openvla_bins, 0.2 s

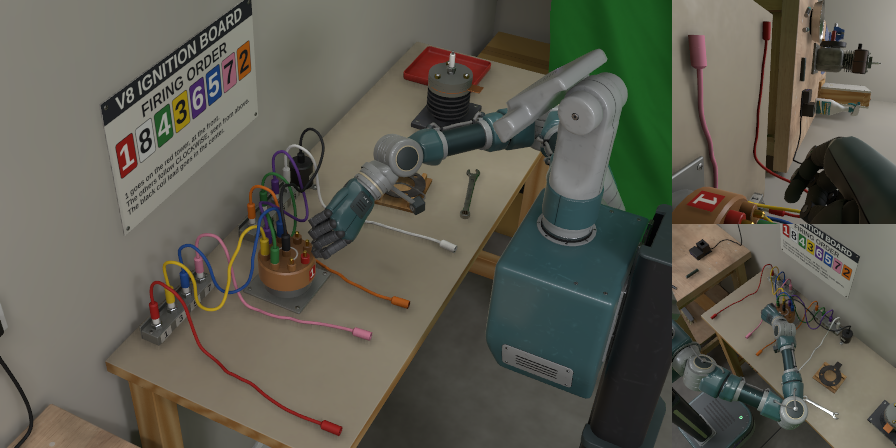R -44 35 1649, -79 43 44, -10 61 -78, 12, tips 17 27 106, 17 66 107, 7 44 73, -10 40 65, -21 39 58. Base. Camera 1209, 0 -77 -64

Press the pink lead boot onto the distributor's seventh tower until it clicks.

136 137 123 120 160 103 34 128 128 128 128 128 128 128 127 129 128 128 128 128 128 129 128 128 128
